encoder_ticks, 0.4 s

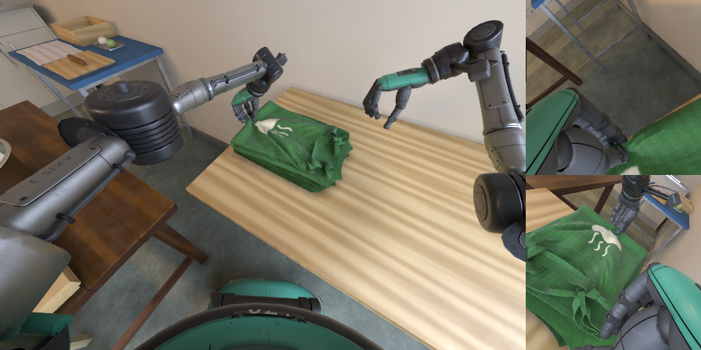R joints 66 33 -18 58 81 -101 -61, 593 -284 950, -7 17 -98, 32 94 14, 21, tips 35 0 123, 19 30 114, 5 42 119, -13 48 122, -27 50 109. L joints 91 0 -90 36 53 -85 101, 690 78 866, 2 -11 -99, -50 -86 8, 0, tips 15 -36 126, 22 -52 126, 4 -51 126, -12 -47 122, -27 -49 109. Torso joints 224. Base. Head 3 46. Camera 143 4 1264, 58 4 -81, 5 -100 -1
2797,2429,1848,2704,2975,900,1353,21,35,0,123,19,30,114,5,42,119,-13,48,122,-27,50,109,3088,2043,1019,2462,2656,1078,3201,0,15,-36,126,22,-52,126,4,-51,126,-12,-47,122,-27,-49,109,224,0,0,2048,2081,2568

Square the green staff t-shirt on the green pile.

2797,2429,1847,2703,2975,900,1353,21,35,0,123,19,30,113,5,42,119,-13,48,122,-27,50,109,3087,2030,1021,2418,2655,1096,3176,0,16,-57,119,20,-41,122,4,-47,124,-12,-48,122,-28,-50,109,224,0,0,2048,2081,2568
